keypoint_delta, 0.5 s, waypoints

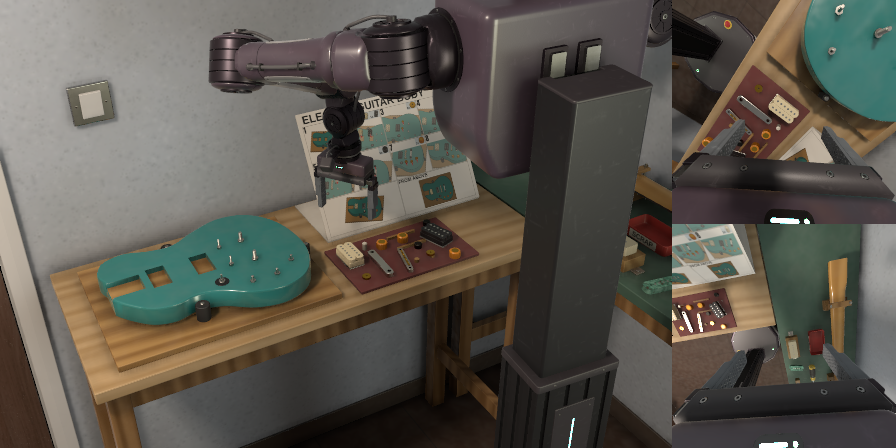R 488 636 1672, 0 100 0, 93 0 37, 110. L -8 895 1521, 0 100 0, -87 0 49, 110. Base. Camera 1045, -2 52 85, 100 3 0

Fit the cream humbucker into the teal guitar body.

R500500500500499499500499499 L501520503551499402448499597 B500500500
